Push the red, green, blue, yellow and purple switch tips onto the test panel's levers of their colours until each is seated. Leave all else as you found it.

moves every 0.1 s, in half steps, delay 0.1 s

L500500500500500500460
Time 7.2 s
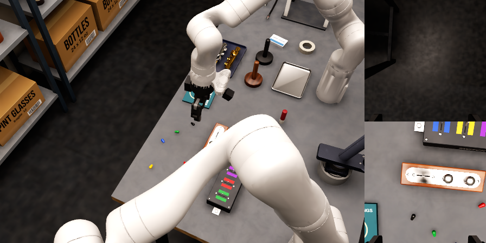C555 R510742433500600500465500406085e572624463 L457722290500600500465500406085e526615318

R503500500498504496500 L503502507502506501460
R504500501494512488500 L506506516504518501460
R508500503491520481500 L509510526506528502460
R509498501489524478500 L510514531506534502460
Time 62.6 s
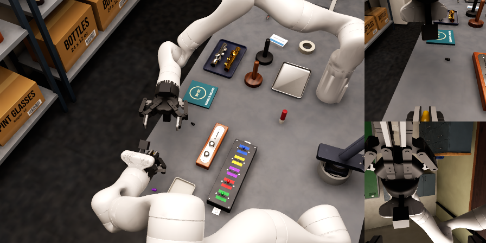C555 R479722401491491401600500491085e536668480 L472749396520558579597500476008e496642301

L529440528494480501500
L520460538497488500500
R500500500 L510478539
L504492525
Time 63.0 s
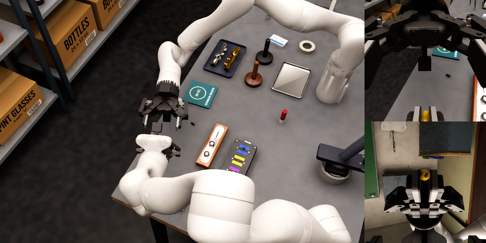C555 R479722401491491401600500491085e536667480 L479736400507561579600500490008e511627303

hold
hold
hold
L498506482
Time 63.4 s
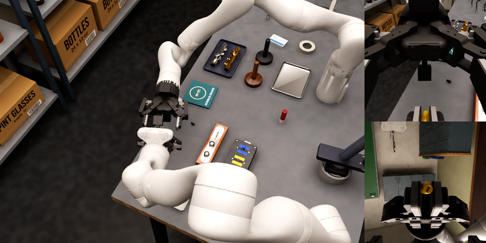C555 R479722401491491401600500491085e536667480 L480734404507561579600500490008e511627305

L499512463498498499500
L511520456488492496500
L531522463475488494500
L547520479465486495500
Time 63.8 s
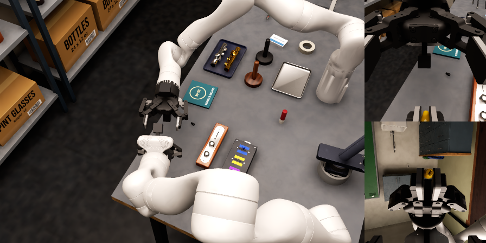C555 R479722401491491401600500491085e536667480 L480737397506563577600498493008e513626303

L553516494465486495500e579442590
L555512505467488494500e579450597
L549508507472488495500e574462586
L543506508473488496500e568472574
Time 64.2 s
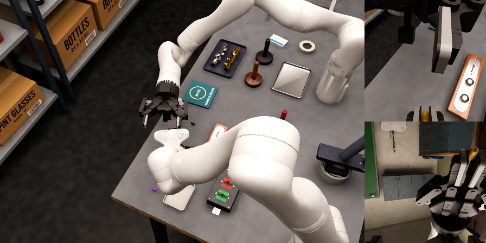C555 R479722401491491401600500491085e536668480 L491741395503580560600493504008e528614319

L539504508475490497500e560480561
L536504508478492497500e553486554
L537506506478492497500e546490549
L537506506478490497500e544492545
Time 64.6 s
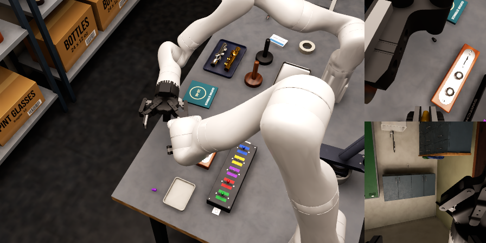C555 R479722401491491401600500491085e536668480 L500742396501589545599492514008e541610333

L536506508480490498500e542496544
L536506508481492496500e538498544
L537506506479492495500e535500544
L537506506478492497500e537502545
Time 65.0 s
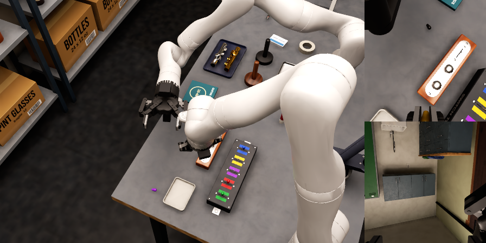C555 R479722401491491401600500491085e536668480 L508743398501595532597491522008e550609342

L539508508478492497500e534506549
L542508510476490496500e537510555
L548508509472488495500e542514566
L552510510469486495500e546520574
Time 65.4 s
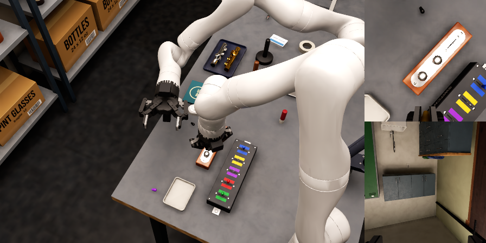C555 R479722401491491401600500491085e536668480 L517745399503599516595493530008e558609353

L556510510467486494500e544526577
L559514510466486493500e536534581
L558524511466486493500
L552534510466486493500
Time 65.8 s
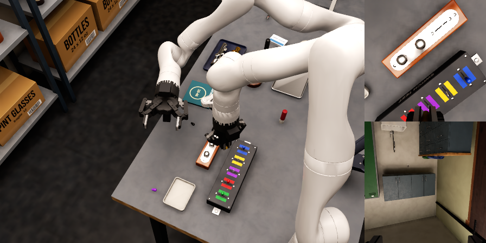C555 R479722401491491401600500491085e536668480 L529746401506600493591497542008e568614368

L541546507464486492500
L528552502467486491500
L517554500471486492500
L506546499477488494500
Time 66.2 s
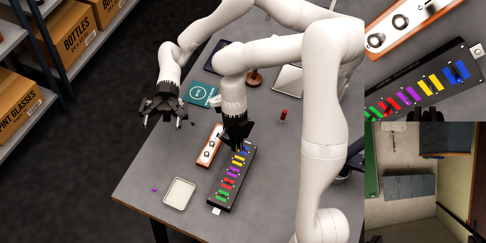C555 R479722401491491401600500491085e536667480 L538755403513594468586506551008e570627388

L501534498
L499520502
L499510502
L500506500
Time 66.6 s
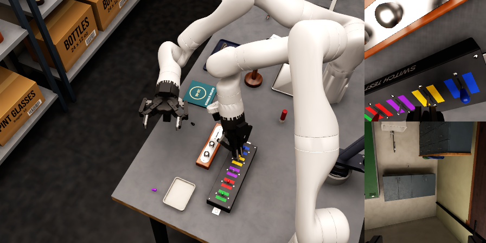C555 R479722401491491401600500491085e536667480 L538763403517590460583509555008e567636398

hold
hold
hold
L502502501498500499500
hold
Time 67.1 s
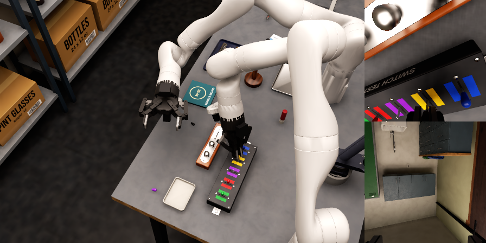C555 R479722401491491401600500491085e536667480 L538764403517590460583509555008e567637398

L501506498498500499500
L500506500
L500506500
L500506500
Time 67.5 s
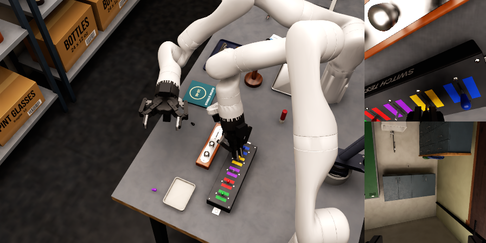C555 R479722401491491401600500491085e536667480 L539764403518589459583509555008e566638399

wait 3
L501506498
L501508498
L502510497
L502514497
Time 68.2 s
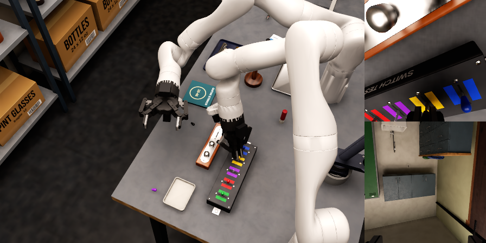C555 R479722401491491401600500491085e536667480 L539765403518589459583509555008e566638399

L501516496
L501516496
L501516496
L501512496
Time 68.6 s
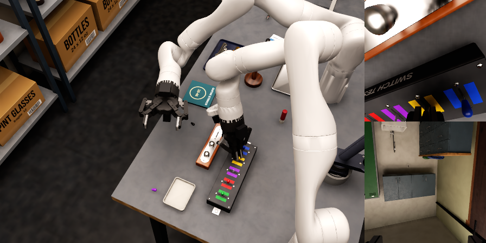C555 R479722401491491401600500491085e536667480 L539766403518590459583509555008e566639400

hold
hold
hold
L501510496
L501506498
L501504498
L500502500
L500500500
hold
hold
L500498500500500500515
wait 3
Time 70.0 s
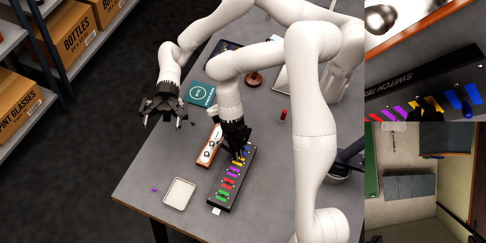C555 R479722401491491401600500491085e536667480 L539766403518589459583509555008e566639400

hold
hold
hold
hold
R518500540500486500500
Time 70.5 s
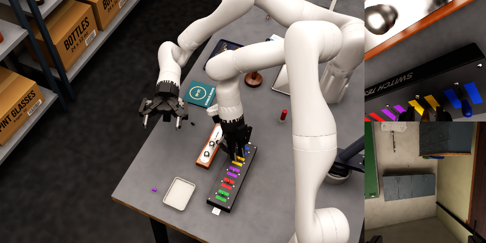C555 R479722401491491401600500491085e536667480 L539766403518589459583509555024e566639400

R539500581500472500500
R542504603500468500500
R545500585500466500500
R525500554500478500500
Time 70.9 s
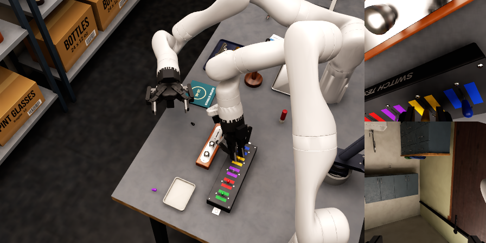C555 R487722417510491401600500510085e535672488 L539766403518589459583509555024e566639400

R508500523500490500500 L500498500
L498484499
R501500498 L494468498502498501500
L474462492508492510500e511464466
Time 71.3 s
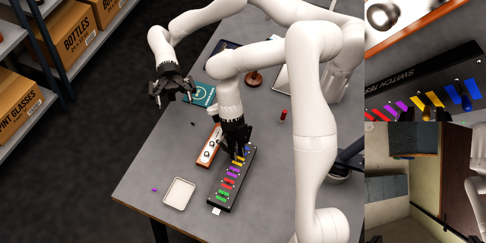C555 R489722422516492402599500517085e534676492 L538764403518589459583509555024e566638399

L452468481515486520500e514456456
L437482478520482524500e509456452
L433494477520482524500
L432500474519482525500
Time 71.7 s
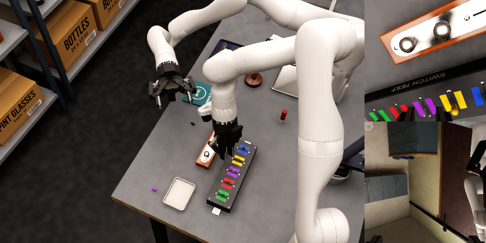C555 R489722422517491402599500517085e534676492 L527758399508595471575513565024e568629390

L432502474519482525500
L433502477519482525500
L431502476518482527500
L431502476518482527500
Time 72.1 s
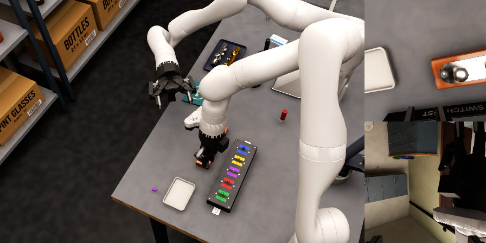C555 R489722422517491402599500517085e534676492 L512759394493599485562516577024e567624383

L432502474519482525500
L431502476520484527500
L431502476520484527500
L433502477519482525500
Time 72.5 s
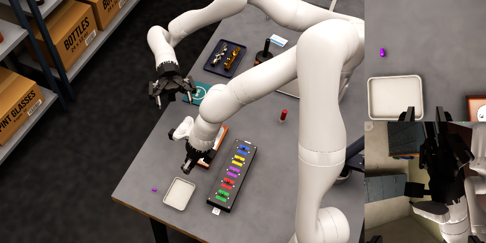C555 R489722422517491402599500517085e534676492 L497760388475597497548515587024e564620378

L433502477519482525500
L437502475517484524500
L443502477517486521500
L448506480515486520500
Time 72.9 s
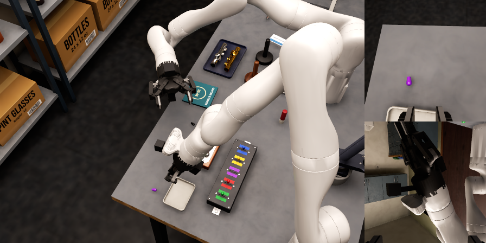C555 R489722422517492402599500517085e534676492 L483760383458591505534510594024e555619373

L454512482513486519500
L457516485515488518500
L466524489515490518500e426526494
L482534495513490516500e441542525
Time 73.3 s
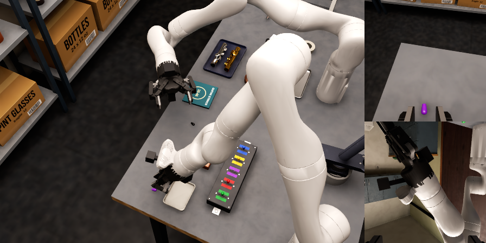C555 R489722422517492402599500517085e534676492 L472763379445583509522504597024e540620367

L496532502509492511500e460538533
Le481520516
hold
L501502498
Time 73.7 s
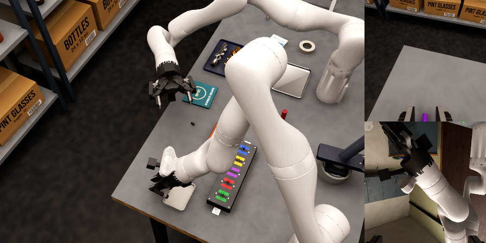C555 R489722422517492402599500517085e534676492 L471768379439579511518500598024e531627371

hold
L500510500501502498500
L500526500501504498500
L500534500500504500500
L499530502500504500500
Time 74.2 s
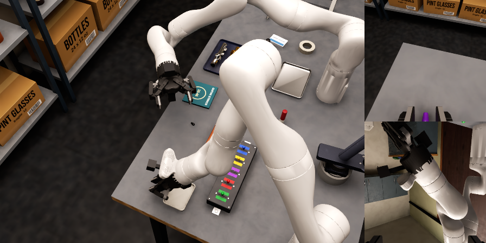C555 R489722422517492402599500517085e534676492 L471770379440579512519500598024e528629371

L499522502
L500514500
L500506500
hold
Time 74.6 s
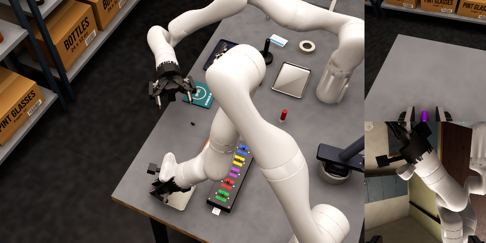C555 R489722422517492402599500517085e534676492 L471775379440579513521500598024e522634373

hold
L500502500500500500476
hold
hold
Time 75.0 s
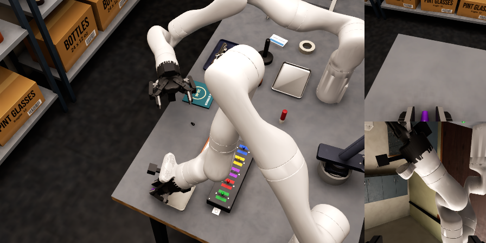C555 R489722422517491402599500517085e534676492 L471776378440579513521500598019e522634373

L502502504
hold
hold
L502500501
L502490501
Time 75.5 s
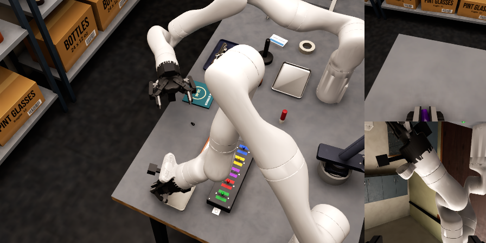C555 R489722422517491402599500517085e534676492 L471776379440579513521500598008e522634373

L502476501498502499500
L499458504498514496500
L503448510496526492500
L510444514494534491500
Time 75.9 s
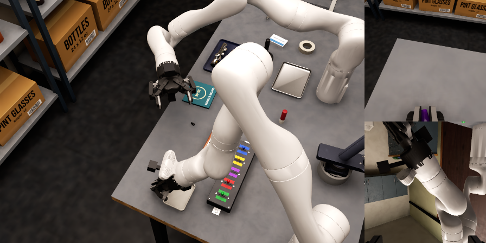C555 R489722422517491402599500517085e534676492 L471771379441580515526500597008e526629369

L514446522494534491500
L519452528494534491500
L524456536495536494500
L525460537496536495500
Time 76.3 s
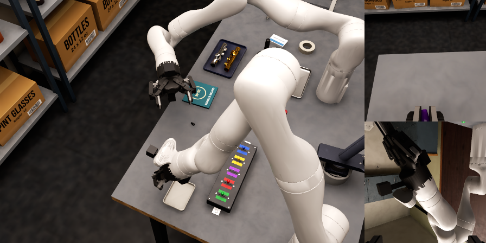C555 R489722422517491402599500517085e534676492 L475759384452584525550503587008e534617353

L526462540499536494500
L527464541499536494500
L528464544501536496500
L526466543501534496500
